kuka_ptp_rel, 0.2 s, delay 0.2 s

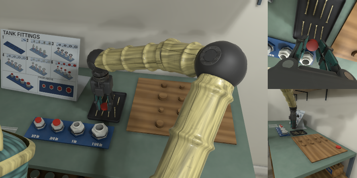R joints 132 22 50 105 -55 -64 62, 695 -22 91, 1 -1 -100, -1 -100 1, 36. Torso joints 506. Base. Camera -39 -262 869, 73 11 -67, 14 -99 -1

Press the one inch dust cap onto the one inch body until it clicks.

PTP_REL {A1 0.94, A2 -2.46, A3 1.42, A4 2.08, A5 0.86, A6 1.36, A7 3.78}
GRIP(27.3)
